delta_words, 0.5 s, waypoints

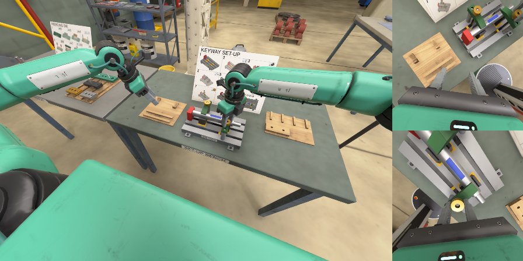R 137 441 406, 0 100 0, 79 0 61, 31. L -184 370 482, 39 90 18, 41 0 -91, 55. Base. Camera 561, 0 78 63, 100 0 0

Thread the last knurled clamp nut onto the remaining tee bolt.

R down 2 away 1 cw 61 close 10 L right 0 B499500500
